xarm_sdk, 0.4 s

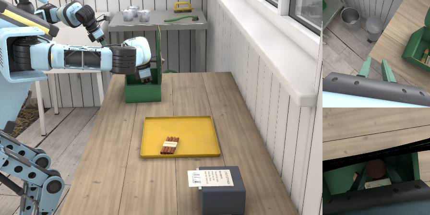R 584 -204 20, 20 -10 -98, -43 -90 0, 54. L 537 155 144, 45 -8 -89, -18 -98 -1, 30. Base. Camera -194 -1694 669, 45 80 -40, 87 -50 -3
right.set_servo_cartesian([584.0, -204.2, 20.4, 179.7, -12.7, -25.3])
right.set_gripper_position(415)
left.set_servo_cartesian([536.8, 155.0, 143.6, -179.5, -27.0, -10.7])
left.set_gripper_position(235)
base.move(0.0, 0.0, 0.0)

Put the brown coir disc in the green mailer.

right.set_servo_cartesian([584.1, -204.1, 20.4, 179.7, -12.7, -25.3])
right.set_gripper_position(531)
base.move(0.0, 0.1, 0.0)
